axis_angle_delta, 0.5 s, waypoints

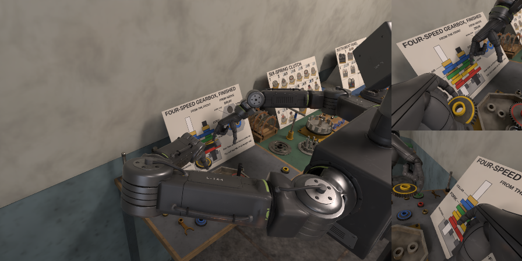R 557 -68 152, -27 33 -91, 77 63 0, 48, tips 13 -2 105, 13 81 105, 6 36 62, -9 34 55, -18 33 50. L 500 90 164, -15 -40 -91, -94 35 0, 33, tips 12 -9 104, 13 -71 105, 5 -38 52, -9 -35 47, -18 -35 42. Base. Camera -58 611 825, 62 -54 -57, -64 -77 3

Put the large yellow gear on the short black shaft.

right position: 0.1 -0.1 -0.1; gripper: 4.8; thumb: 0.0 0.0 0.0; index: 0.0 0.0 0.0; middle: 0.0 0.1 -0.1; ring: 0.0 0.0 0.0; little: 0.0 0.0 0.0
left position: -7.3 -11.3 0.0; rotation: -0.08 0.54 0.84 0.7; gripper: 1.8; thumb: 0.1 -1.3 -0.1; index: 0.1 1.4 -0.1; middle: 0.0 0.0 0.1; ring: 0.0 0.0 0.0; little: 0.0 0.0 0.0
base: 0.0 0.0 0.0
